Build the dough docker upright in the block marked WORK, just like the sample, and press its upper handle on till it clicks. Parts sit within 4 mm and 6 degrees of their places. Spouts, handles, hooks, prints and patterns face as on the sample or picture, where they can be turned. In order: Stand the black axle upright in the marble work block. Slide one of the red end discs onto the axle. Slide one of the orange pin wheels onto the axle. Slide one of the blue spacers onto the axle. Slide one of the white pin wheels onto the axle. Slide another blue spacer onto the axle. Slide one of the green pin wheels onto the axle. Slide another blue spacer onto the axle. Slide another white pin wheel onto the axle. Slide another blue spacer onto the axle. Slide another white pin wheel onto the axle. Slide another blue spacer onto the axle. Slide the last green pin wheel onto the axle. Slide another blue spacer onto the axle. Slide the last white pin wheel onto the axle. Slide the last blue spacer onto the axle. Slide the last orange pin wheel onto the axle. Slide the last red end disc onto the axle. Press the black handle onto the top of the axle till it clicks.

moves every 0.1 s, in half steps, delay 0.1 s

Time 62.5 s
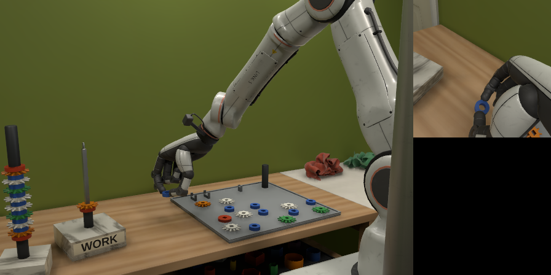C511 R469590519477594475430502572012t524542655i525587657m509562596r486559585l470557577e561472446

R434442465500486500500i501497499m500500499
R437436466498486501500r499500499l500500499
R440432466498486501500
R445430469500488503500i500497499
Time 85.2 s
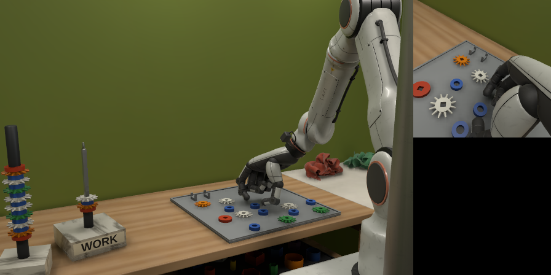C511 R535606545475594477432500573030t523531656i523602658m509562606r486557594l470556585e581478463

R500498497
hold
hold
R502506499t501505498i501495498
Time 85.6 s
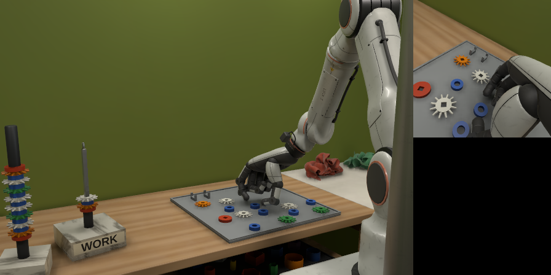C511 R534606545475594477432500573030t523531656i523602658m509562606r486557594l470556585e581478463

R502514499
R502516499t501504499
R499512498t500503500i500495500
R499508498t501505500
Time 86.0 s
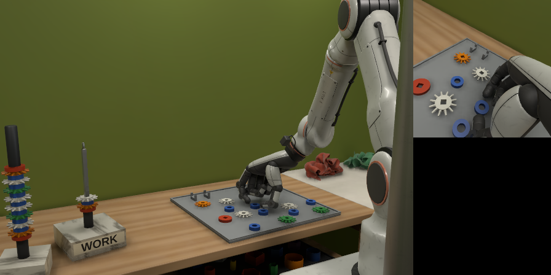C511 R535609545475594477432500573023t524535654i524597656m509562606r486557594l470556585e581479465

R500504497i501495500
Ri501495500
Rt500502500i500495500
Rt500502500i500495500
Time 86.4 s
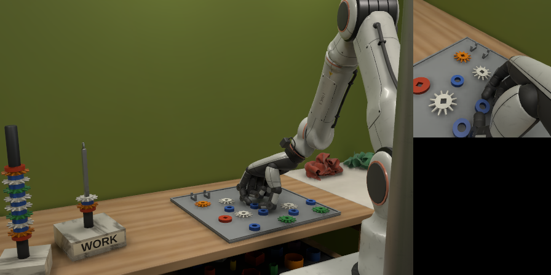C511 R534610545475594477432500573015t524540654i525591656m509562606r486557594l470556585e581479466

Rt500503500i500495500
Rt500499500i500499500
Rt500502499i500498499m500500498r500500498l500500498
Rt500504498i501496498m500499495r500500496l501500496
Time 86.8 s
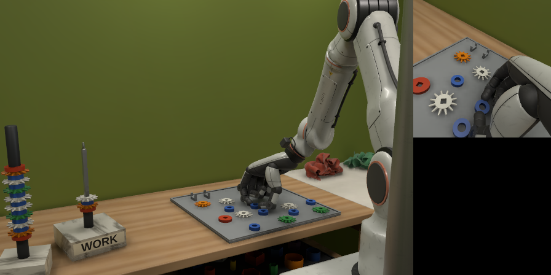C511 R534610545475594477432500573012t524541655i525588657m509562605r486557594l470556585e581479466

R502498499i501496498r500500496
R502490499t501505499i501495498m500500495r500500496l501501496
R500480500t500503500i500497499m500500495r500500496l501501496
R499468498i500498500m500500496r500501496
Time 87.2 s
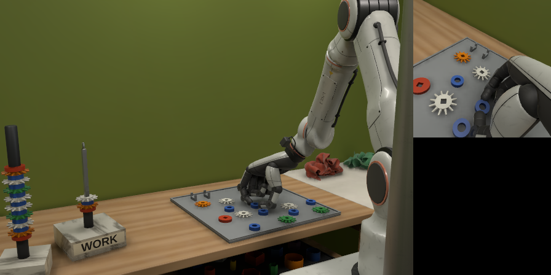C511 R535610545475594477432500573011t524542654i525587656m509561600r486557589l470556580e581479465

R500462497m500501496r500501497l500501497
R502466499t501503499r499502498
R502476499m500501499
R500486500
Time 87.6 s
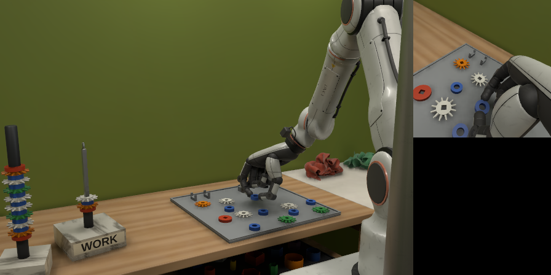C511 R535602545475594478432499573012t524542655i525588657m509562594r486558584l470558576e581476461

hold
R500498497
hold
R498498497
R485496491t500502499m500500501r500500501l501500501
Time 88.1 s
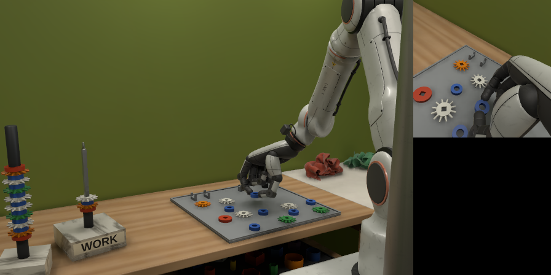C511 R534601545475594477432500573012t525542654i525588657m509562594r486559584l469558576e581476460

R469492484m500500502
R451490477500498500500
R439492472500496500500l500499501
R427496466501494502500
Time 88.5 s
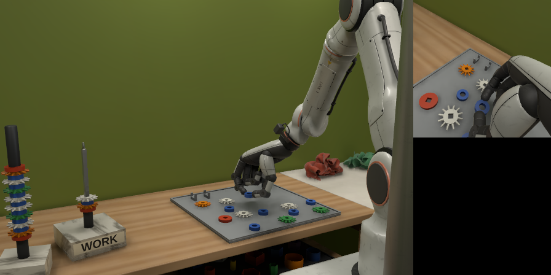C511 R528600542475594477432500573012t524542654i525588657m509562596r486559585l470558577e579475458

R422498462501494502500
R419498462500494500500
R419496462500494500500
R419496462501494502500
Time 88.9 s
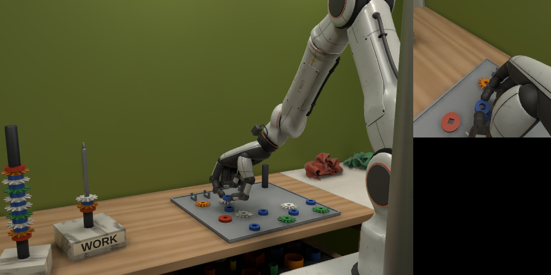C511 R513600536476594476429500570012t524542654i525588657m509562596r486558585l469557578e573473456

R418496460501492502500
R419496462500492503500
R416494462500492503500
R417492463501492502500
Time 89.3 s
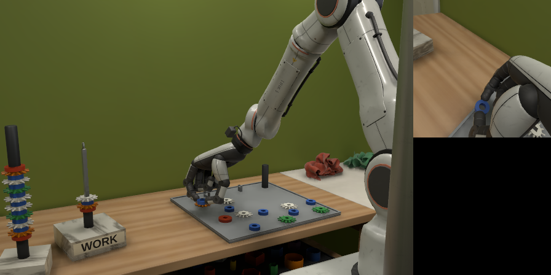C511 R492599526478594474424500565012t524542654i525588657m509562596r486558585l469557578e566474453

R419486462500492500500t501504500i501496499m500500499l501500499
R420480464498492501500t501504499r500501499l501501499
R423472464500492503500m500500498
R426462464500492503500r500501499
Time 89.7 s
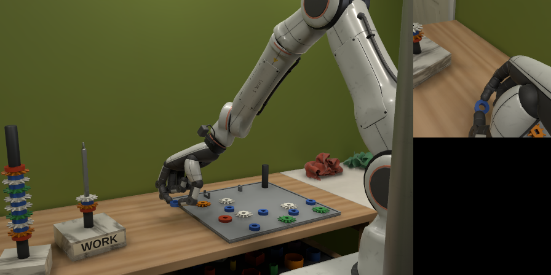C511 R474597518480594473420500560012t525542655i525587657m509562596r486559585l469557577e560474451

R428454467501490502500
R434446471501490502500
R439438472498492501500t500503499
R446432474498492501500
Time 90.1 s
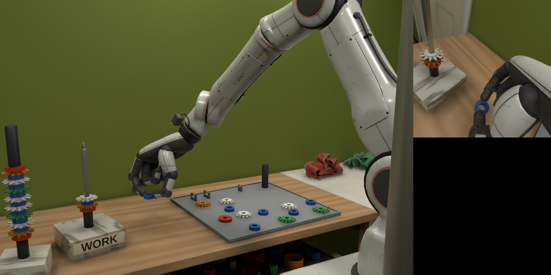C511 R459590512481594472417500555011t525542655i525587657m509562594r486559584l470558577e555474448

R447428475500492503500
R451424477500492503500
R454422478498492501500m500500501
R457422478500494500500r500500501
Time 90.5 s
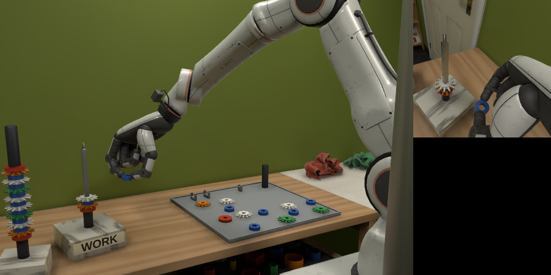C511 R445573505483594470413500549012t525542655i525587657m509562594r486559584l470558577e554473444

R459422477500494500500m500500502r500499501l500499501
R460420475500494503500
R464430477498494501500
R469440476498496501500
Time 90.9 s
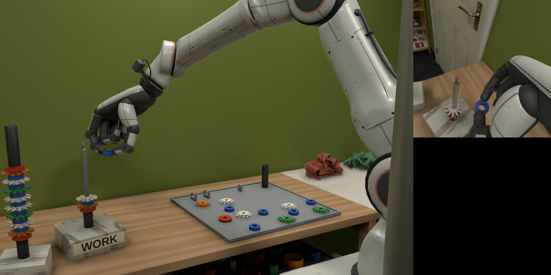C511 R436556500484594470411500545012t525542655i525587657m509562596r486559585l469557577e552473442

R474452477
R480466478
R487480480
R494492487500498500500
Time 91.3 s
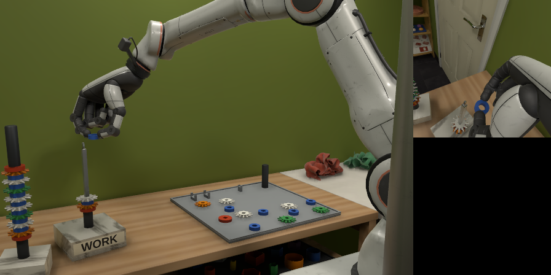C511 R429545495485594469410500543012t525542655i525587657m509562596r486558585l469557577e550473441

hold
R503498500
R502498499498500501500
hold
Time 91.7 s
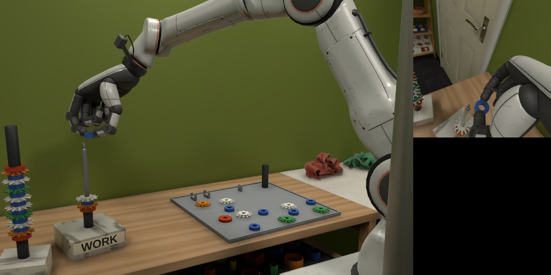C511 R428545494485594469410500543012t525542655i525587657m509562596r486558585l469557577e550473440

hold
R498498491
R495498484500500497500
R491498476501500494500
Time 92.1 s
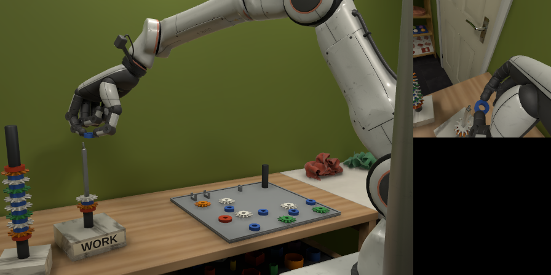C511 R428545493485594468410500543012t525542655i525587657m509562596r486558585l469557577e550473440

R491498476
R495500481
R500502487500500500500
R501506492
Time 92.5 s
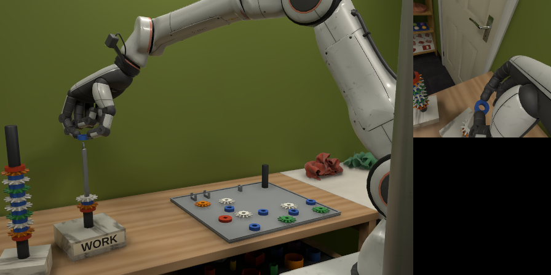C511 R425545489488594468410502543012t525542655i525587657m509562596r486558585l469557577e549473439

R502510496
R504514499
R504514499
R503512500
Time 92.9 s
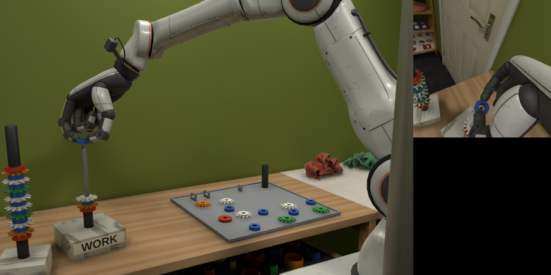C511 R425548488488594468410503543012t525542655i525587657m509562596r486558585l469557577e549473439

R502512499
R500512500
R500512500
R502516499
